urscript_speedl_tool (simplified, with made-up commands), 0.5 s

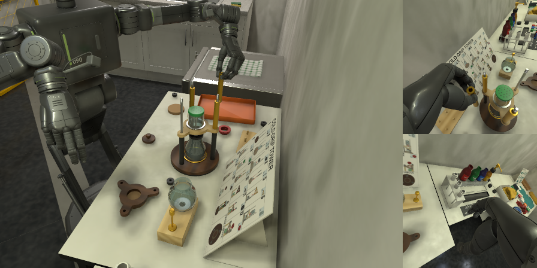R -279 461 534, 0 100 0, 45 0 -89, 69, tips 16 5 124, 21 90 125, 4 89 125, -10 40 66, -21 39 60. L 89 460 947, -36 89 -28, -58 2 81, 10, tips 16 -37 125, 22 -62 123, 5 -62 121, -10 -40 66, -21 -39 60. Base. Camera 803, 3 61 79, 100 -4 0

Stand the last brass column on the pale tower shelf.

right: speedl(in_tool([0.000, 0.001, 0.000, 0.00, 0.00, 0.00]), a=5)
right: rq_move(71)
right: set_thumb([0.000, 0.000, 0.000])
right: set_index([0.000, 0.000, 0.000])
right: set_middle([0.000, 0.000, 0.000])
right: set_ring([0.000, 0.000, 0.000])
right: set_little([0.000, 0.000, 0.000])
left: speedl(in_tool([0.219, -0.019, -0.008, 0.02, -0.04, 0.01]), a=5)
left: rq_move(255)
left: set_thumb([0.000, 0.000, 0.000])
left: set_index([0.000, 0.000, 0.000])
left: set_middle([0.000, 0.000, 0.000])
left: set_ring([0.000, 0.000, 0.000])
left: set_little([0.000, 0.000, 0.000])
set_base([0.000, 0.000, 0.000])
